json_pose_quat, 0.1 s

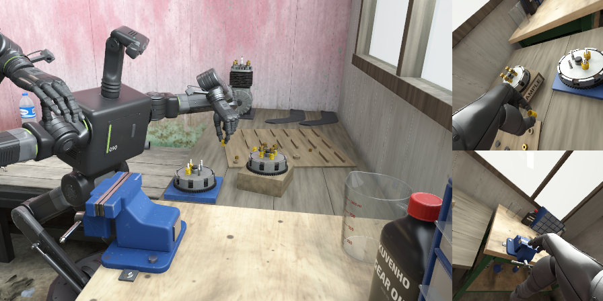R 329 -377 304, 35 0 -94, 94 1 35, 96, tips 15 -12 123, 21 106 124, 4 106 125, -13 107 122, -28 104 102. L 427 194 119, 0 0 -100, -95 31 0, 3, tips 15 -34 124, 16 -59 125, 7 -45 62, -10 -42 56, -22 -42 51. Base. Camera 1056 -906 541, -46 82 -34, 87 50 2
{"right": {"position": [0.329, -0.377, 0.304], "rotation": [0.125, 0.694, 0.698, 0.124], "gripper": 0.096, "thumb": [0.015, -0.012, 0.123], "index": [0.021, 0.106, 0.124], "middle": [0.004, 0.106, 0.125], "ring": [-0.013, 0.107, 0.122], "little": [-0.028, 0.104, 0.102]}, "left": {"position": [0.427, 0.194, 0.119], "rotation": [0.001, 0.587, -0.810, -0.001], "gripper": 0.003, "thumb": [0.015, -0.034, 0.124], "index": [0.016, -0.059, 0.125], "middle": [0.007, -0.045, 0.062], "ring": [-0.010, -0.042, 0.056], "little": [-0.022, -0.042, 0.051]}, "base": [0.000, 0.000, 0.000]}

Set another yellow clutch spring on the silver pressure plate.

{"right": {"position": [0.329, -0.377, 0.303], "rotation": [0.124, 0.694, 0.698, 0.124]}, "left": {"position": [0.436, 0.137, 0.125], "rotation": [0.001, 0.573, -0.820, -0.001], "gripper": 0.000, "thumb": [0.016, -0.045, 0.120], "index": [0.018, -0.048, 0.121], "ring": [-0.010, -0.043, 0.056], "little": [-0.021, -0.041, 0.052]}}
